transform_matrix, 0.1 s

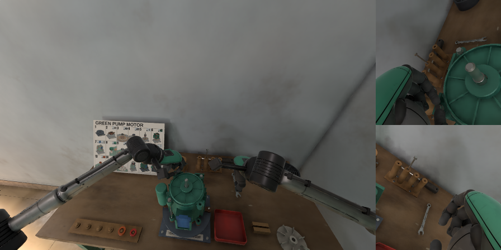R 398 -124 263, 0 -1 -100, 100 -9 0, 12, tips 17 28 106, 17 66 108, 6 43 74, -10 40 66, -21 39 60. L 437 101 214, 1 -1 -100, -71 71 -1, 2, tips 19 -35 105, 18 -58 108, 6 -44 70, -9 -41 62, -22 -41 56. Base. Camera 98 10 693, 82 9 -57, 11 -99 0
right matrix: 0.085 0.996 0.003 0.398 0.996 -0.085 -0.006 -0.124 -0.006 0.003 -1.000 0.263; gripper: 0.012; thumb: 0.017 0.028 0.106; index: 0.017 0.066 0.108; middle: 0.006 0.043 0.074; ring: -0.010 0.040 0.066; little: -0.021 0.039 0.060
left matrix: -0.707 -0.707 0.007 0.437 -0.707 0.707 -0.007 0.101 0.000 -0.010 -1.000 0.214; gripper: 0.002; thumb: 0.019 -0.035 0.105; index: 0.018 -0.058 0.108; middle: 0.006 -0.044 0.070; ring: -0.009 -0.041 0.062; little: -0.022 -0.041 0.056
base: 0.000 0.000 0.000

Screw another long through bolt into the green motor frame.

right matrix: 0.085 0.996 0.003 0.398 0.996 -0.085 -0.006 -0.124 -0.005 0.003 -1.000 0.263; thumb: 0.016 0.028 0.106
left gripper: 0.000; thumb: 0.017 -0.046 0.101; index: 0.020 -0.046 0.103; ring: -0.009 -0.041 0.061; little: -0.021 -0.041 0.056
